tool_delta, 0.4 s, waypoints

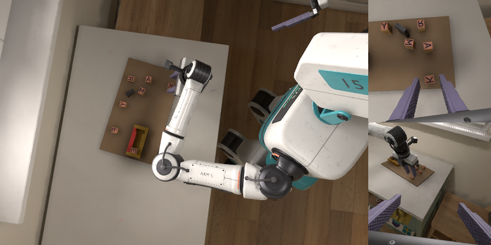R 297 1020 476, -80 57 -19, -24 -1 97, 128. L -21 1233 272, -33 94 7, 19 0 98, 44. Camera 1302, 2 99 10, 100 -2 0

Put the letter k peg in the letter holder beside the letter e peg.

R500500500 L492499525500499500500
